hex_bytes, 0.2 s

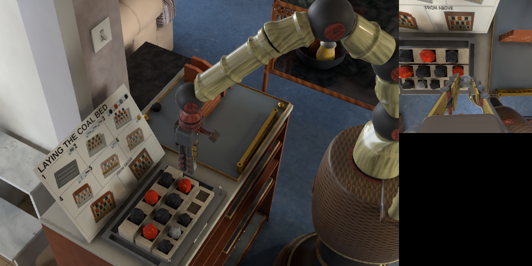R -16 1219 1004, 0 100 1, 46 -1 89, 32. Base. Camera 1369, 1 73 68, 100 -1 0

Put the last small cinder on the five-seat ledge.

6B561786B7FE802861FFF800800800
